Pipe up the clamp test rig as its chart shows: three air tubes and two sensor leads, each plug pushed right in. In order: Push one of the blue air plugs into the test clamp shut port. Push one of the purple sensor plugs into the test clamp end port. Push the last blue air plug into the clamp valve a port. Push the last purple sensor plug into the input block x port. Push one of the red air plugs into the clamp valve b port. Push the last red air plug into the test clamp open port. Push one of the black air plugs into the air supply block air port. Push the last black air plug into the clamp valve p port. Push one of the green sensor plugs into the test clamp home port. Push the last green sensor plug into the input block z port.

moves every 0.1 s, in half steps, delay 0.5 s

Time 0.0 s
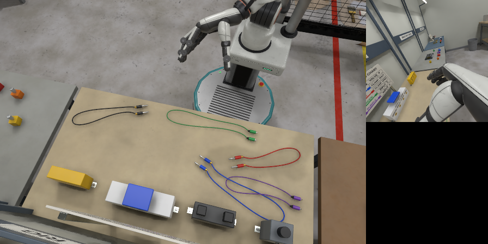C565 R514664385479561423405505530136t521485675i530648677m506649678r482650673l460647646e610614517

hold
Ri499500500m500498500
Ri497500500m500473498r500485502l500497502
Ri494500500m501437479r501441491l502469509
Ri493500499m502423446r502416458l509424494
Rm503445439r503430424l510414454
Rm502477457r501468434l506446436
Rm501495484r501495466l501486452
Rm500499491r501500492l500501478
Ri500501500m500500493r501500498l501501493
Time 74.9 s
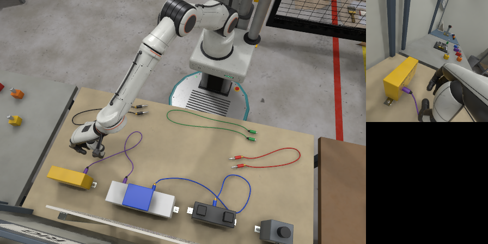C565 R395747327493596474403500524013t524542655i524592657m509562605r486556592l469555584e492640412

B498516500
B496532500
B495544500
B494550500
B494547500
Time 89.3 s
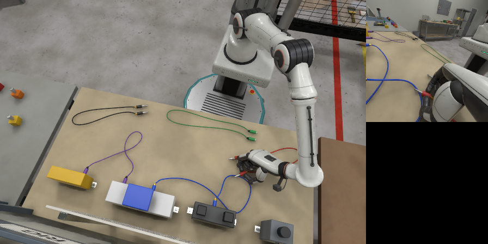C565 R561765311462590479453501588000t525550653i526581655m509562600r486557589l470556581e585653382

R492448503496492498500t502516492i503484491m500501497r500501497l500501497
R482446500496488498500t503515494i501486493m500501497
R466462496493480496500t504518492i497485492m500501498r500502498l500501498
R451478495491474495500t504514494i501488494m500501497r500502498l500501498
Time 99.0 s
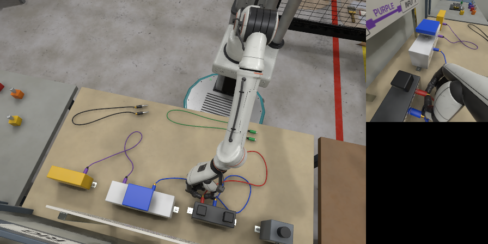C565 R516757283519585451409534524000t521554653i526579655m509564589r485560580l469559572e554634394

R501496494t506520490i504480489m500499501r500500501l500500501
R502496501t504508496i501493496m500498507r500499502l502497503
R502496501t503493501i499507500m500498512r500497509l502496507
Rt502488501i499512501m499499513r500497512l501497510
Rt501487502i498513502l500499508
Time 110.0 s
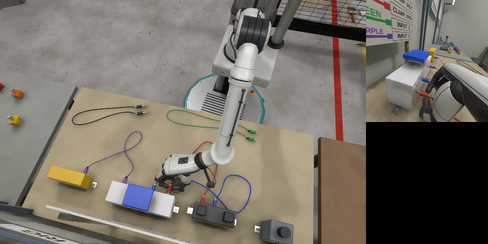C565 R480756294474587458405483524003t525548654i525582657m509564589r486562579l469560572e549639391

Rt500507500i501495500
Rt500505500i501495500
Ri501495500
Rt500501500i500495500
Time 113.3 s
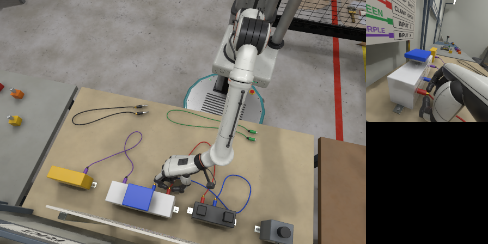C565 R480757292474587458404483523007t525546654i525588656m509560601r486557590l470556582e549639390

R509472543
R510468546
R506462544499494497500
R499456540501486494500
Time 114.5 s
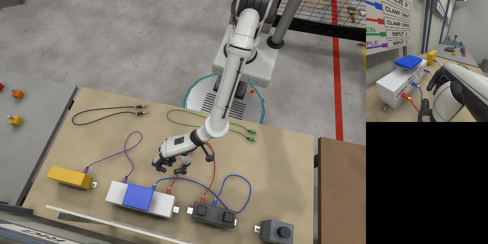C565 R481743308487588455401489508013t525542655i524591657m509561605r486557594l470556585e548621409

R482494527499490497500
R484498526500492496500
R482498527500492496500
R480496526497492496500
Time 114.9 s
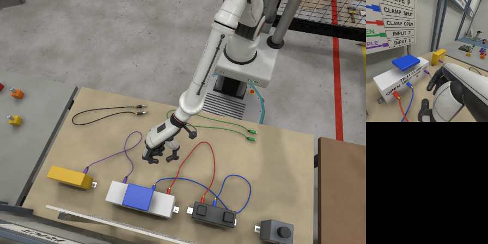C565 R473739318509589455402500482013t525542655i524591657m509561605r486557594l470556585e542615422

R479494527497490496500
R464494547497482494500
R444494572496474491500
R434498587494470490500
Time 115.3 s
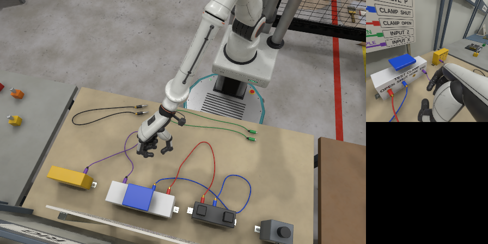C565 R469738325517588455404505473013t525542655i524591657m509561605r486557594l470556585e539614427

R434500592492468489500
R437502587491468491500
R439504581491466495500
R445508575492466498500
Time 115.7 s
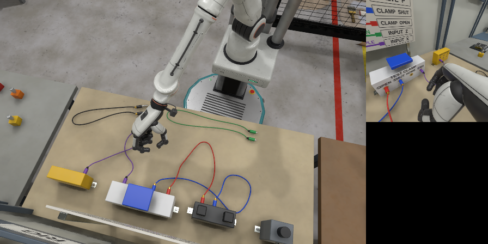C565 R463737332524587456407508464013t525542655i524591657m509561605r486557594l470556585e535614430

R451508567494466499500
R459508557495464502500
R462508550494466503500
R468508544494466503500
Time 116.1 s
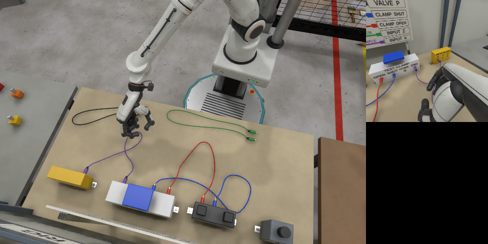C565 R450737351540582459419511443013t525542655i524591657m509561605r486557594l470556585e522619437

R472508537495466506500
R476510533496464507500
R481510528498466508500
R483510523497466510500
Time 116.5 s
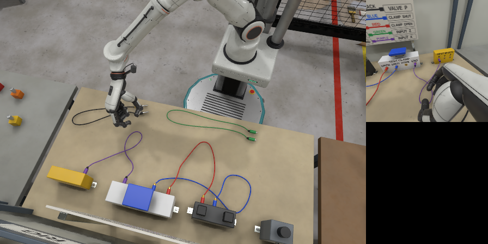C565 R440739366550580467437507422013t525542655i524591657m509561605r486557594l470556585e507629441

R487508520499466511500
R491510518500466509500
R493510514500466509500
R495512509502466510500
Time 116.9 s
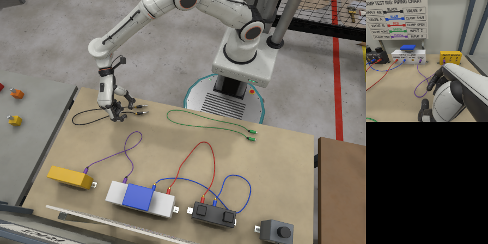C565 R433741375554582478460502408013t525542655i524591657m509561605r486557594l470556585e497641443

R497512505502466510500
R502524505502470510500
R505540507503474508500
R512544506501484503500
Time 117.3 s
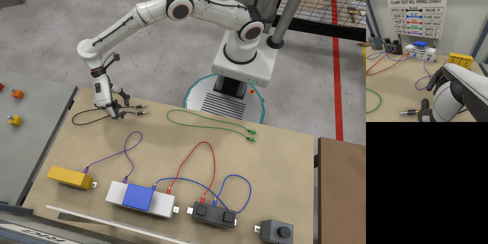C565 R429743381551585491485498401013t525542655i524591657m509561605r486557594l470556585e490651442

R518540505
R514522503
hold
hold
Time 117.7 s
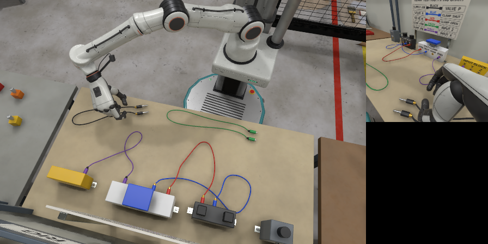C565 R428748383545589504510499401013t525542655i524591657m509561605r486557594l470556585e487662439

R502498501
R502498501
hold
hold
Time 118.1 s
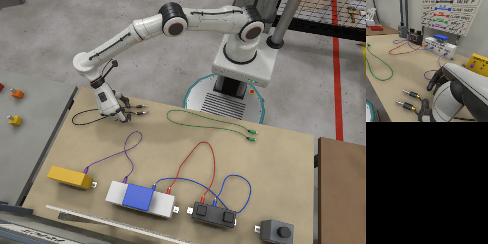C565 R430756384544590507518499402013t525542655i524591657m509561605r486557594l470556585e486665438

R504496500
hold
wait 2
R523502499502498501500
R546508495502496501500
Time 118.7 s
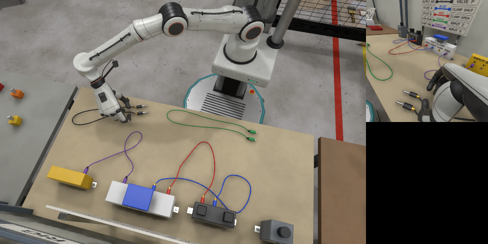C565 R430756384543590507517499402013t525542655i524591657m509561605r486557594l470556585e486665438

R551514493500494500500
R540520496
R524522497500498500500
R514518494
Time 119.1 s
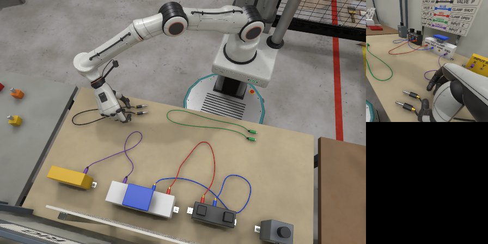C565 R431756384543590507517500402013t525542655i524591657m509561605r486557594l470556585e486665438

R509512487
R508506480
R509504475
R508508477
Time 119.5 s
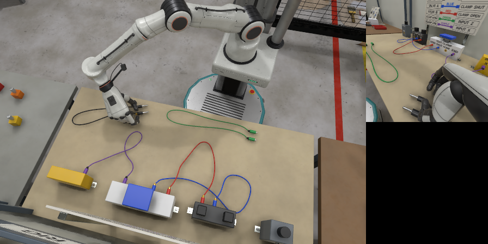C565 R440760382543590509521500402013t525542655i524591657m509561605r486557594l470556585e489658436

R507512481t499501500
R507512486
R504506493
Rt499500500
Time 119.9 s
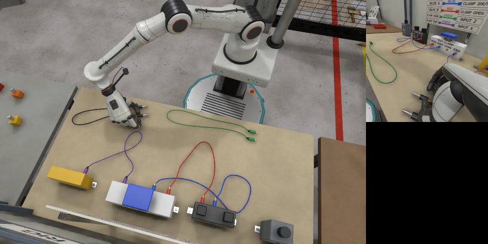C565 R442763379543590510521501402013t525542655i524591657m509561605r486557594l470556585e489659434

Rt499504500i500496501
hold
Ri500496501
Rt499503501i500496501
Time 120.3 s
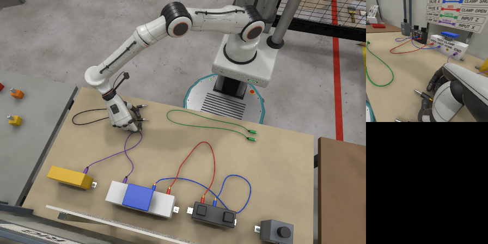C565 R442765375543590510521501402012t525542654i525590656m509561605r486557594l470556585e489661432

Ri500496501
Rt499503500i500496500
Rt499503500i500495500
Rt499504500
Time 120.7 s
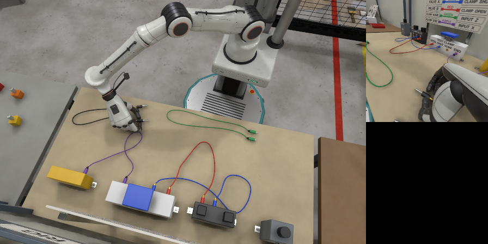C565 R442765375543590509521500402007t525545654i525586656m509561605r486557594l470556585e489661432

Rt499501500i500499500m500500499r500500499
R504506500500500500500t500503498i501497498m500500496r500500496l501500497
Rt500505498i501495497m500499495l501501496
Rt500505498m500500495r500500496
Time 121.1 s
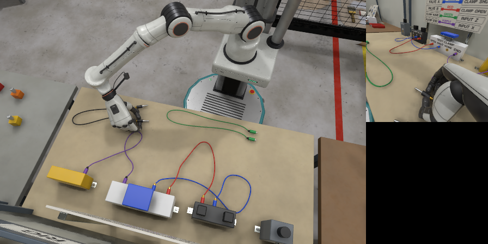C565 R442765375543590509521500402003t525548654i526582656m509561605r486557594l470556585e489661432

Rt500506499i501495498m500500495r500500496l501501496
Rm500500495r500500496
Rm500500496r500501496l500501497
Ri501494498m500500496r500501496l500501497
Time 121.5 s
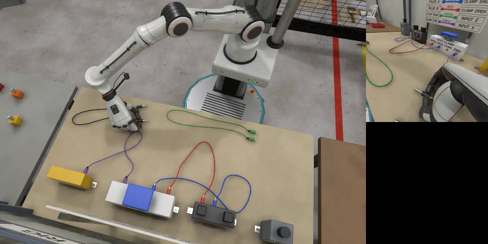C565 R442765374543590509521500402001t525548653i526580656m509561603r486557591l470556583e489661432

Rm500500496r500501496l500501497
R505504503
R505494503t501512496i502489495m500502498r499502498l500501498
R505476503t502520491i503482489
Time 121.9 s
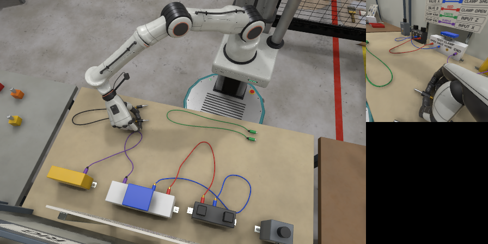C565 R442765374542590509521500402000t525549653i526580656m509561596r486557587l470557578e489661432

R504454502t503521490i503480488m500502499r499502498l500501498
R502442501t503517492i502483490m500501497r500501497l500501498
R504444500498508499500t502513495i500487493m500501496r500501497l500501497
R510452498497520496500t502510496i500489495r500502498
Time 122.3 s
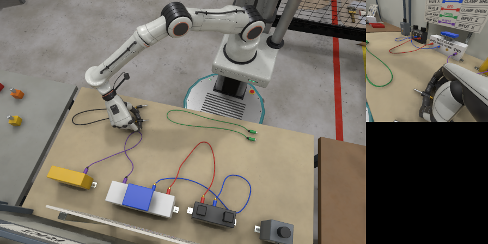C565 R442765375543590509521501402000t525549654i527580656m509561592r486558583l470558575e489660432

R515462497498530495500t503510496m500500499l500500499
R516476495499534493500t504513494i503487493m500500501l500500501
R519484494500534491500t504516493i503484491r499500500
R525484491500534491500t504518491i504482489
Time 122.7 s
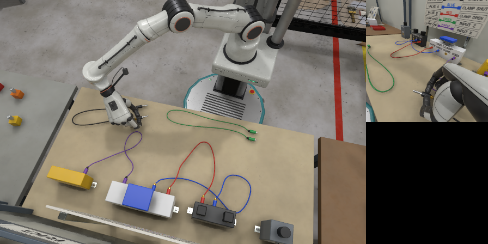C565 R443755374542590509520500402000t524551654i527579656m509564589r486560580l469560573e491655432

R530486486499534493500t504520490i504480488m500500501l501499500
R535486485502534492500t505522488i505478486
R541486481504534493500t505523488
R549486476503534495500t505525487i505477485
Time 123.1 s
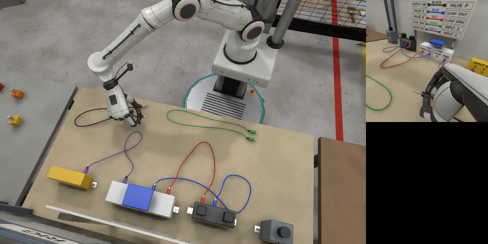C565 R446749373548588498497499400000t524551654i526579657m509564588r486562579l468560572e496645436

R559488470505534496500
R569486464507534495500
R579486458508532497500
R586486452509530500500
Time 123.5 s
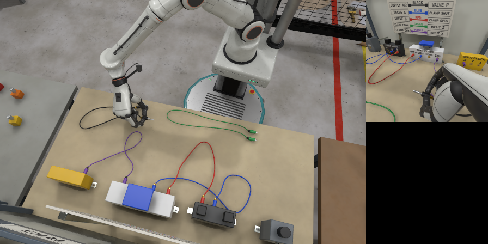C565 R452746369551585486471502404000t524551654i526579656m509564589r485561579l468559572e503634438

R590488448508526502500
R593488447507522504500
R592490449507518504500
R591490446506516505500
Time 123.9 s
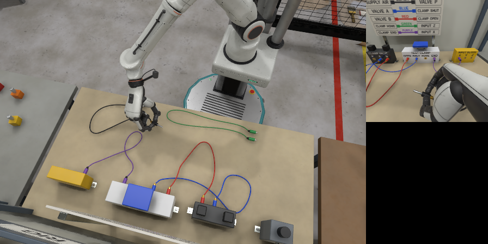C565 R466743360550583476447508416000t524551654i526579656m509564589r485561579l468559572e516622438

R592492444505512507500
R594492445503510506500
R593494447503510506500
R594494445503508506500
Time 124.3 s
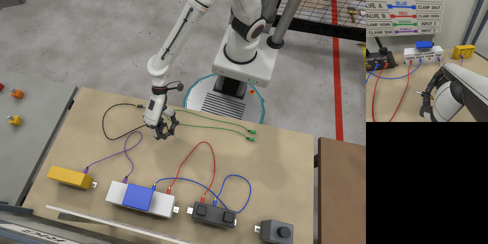C565 R485741349544585472431512428000t524551654i526579656m509564589r485561579l468559572e533613437

R592494444502508505500
R591496446501508507500
R590496448501506507500
R591496446499508506500
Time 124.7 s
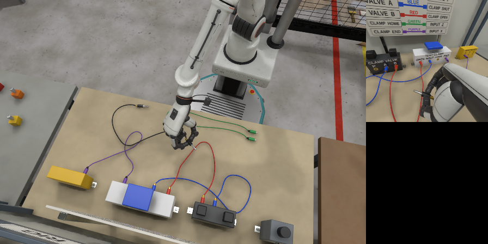C565 R504740336537588472424511436000t524551654i526579656m509564589r485561579l468559572e547608436

R591498446499510506500
R591500446500510504500
R591500446500512504500
R590502448499514506500
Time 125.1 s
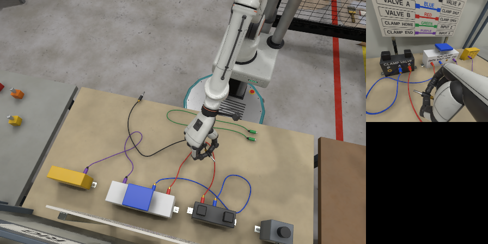C565 R524740324530591472419508441000t524551654i526579656m509564589r485561579l468559572e556607434

R593502447497516505500
R592504449495520504500
R589506450495526504500
R589508450495530504500
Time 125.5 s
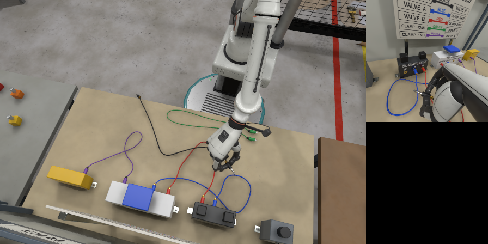C565 R543740312523593470414504448000t524551654i526579657m509564589r485561579l468559572e563609427

R582510455495532502500
R571512463493532501500
R561512469494534499500
R550512474495534497500
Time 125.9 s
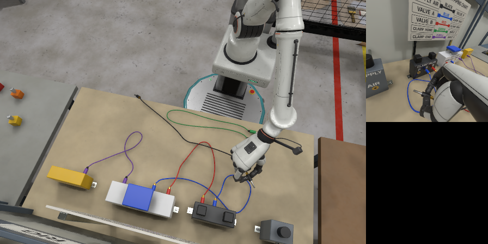C565 R563741299513593465408499462000t524551654i526579656m509564589r485561579l468559572e572614417

R541512478495534497500
R531514484495534497500
R524520488496532495500
R520530488496532495500
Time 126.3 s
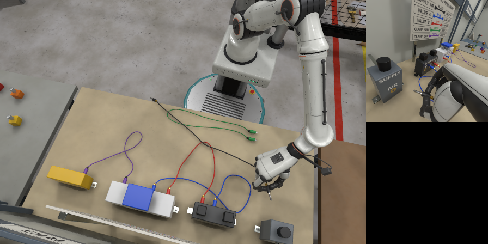C565 R580744289502592460401496487000t524551654i526579656m509564589r485561579l468559572e584624404

R509534482497522496500
R501534476499510497500
R493524478t506524487
hold
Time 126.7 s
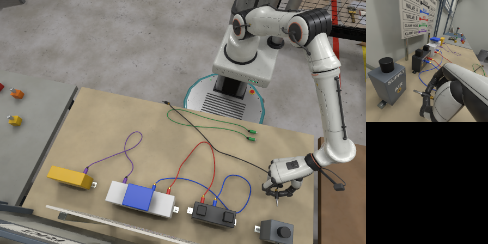C565 R588747284492590458401498514000t524551654i526579656m509564589r485561579l468559572e593636395

hold
Rt506523489i505478487
Rt505519492i504482490m500500498r500501499l500501499
Rt504514494i503486492m500501497r500501498
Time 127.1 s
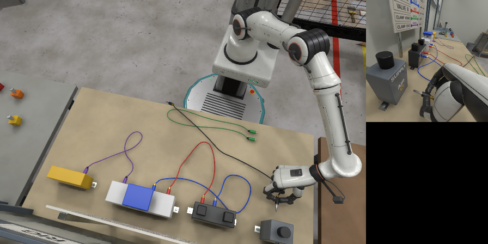C565 R589755280487590458404499528000t524551654i526579656m509564589r485561579l468559572e597649388

Rt503511496i502489494m500501498
R496498503t503511495m500500501r500500499l501500500
Ri502488493r500500501l501499501
hold
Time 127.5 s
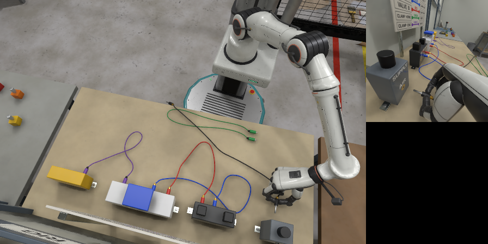C565 R589756279488590458404500527000t525551654i526579657m509564589r485561579l468559572e597651387

hold
hold
hold
hold
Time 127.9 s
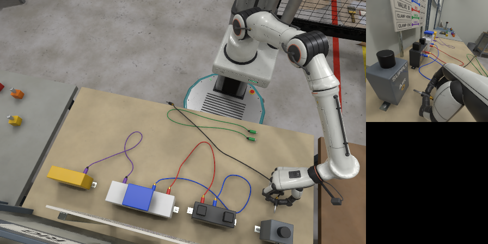C565 R589756279488590458404500527000t526551655i526579657m509565587r485562578l468560571e596651387

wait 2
R497498494499496502500
R494496486497492501500
R492496476496490500500
R491496470496490500500t503513495i503487493m500500501
R492498471t502511495i502488493
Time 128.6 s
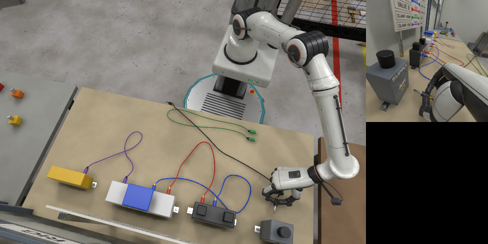C565 R589756279488590458404500527000t526551655i526579657m509564588r486562579l468559572e596650387

R492496476
R492496480i502488493
R493498487
R496498495
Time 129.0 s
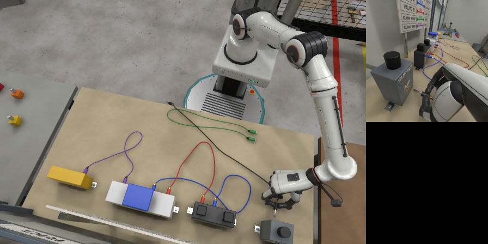C565 R587755275490589455402500522000t526551655i526579657m509564588r486562579l468559572e596651386

R497496501
R499496502
hold
R499498502
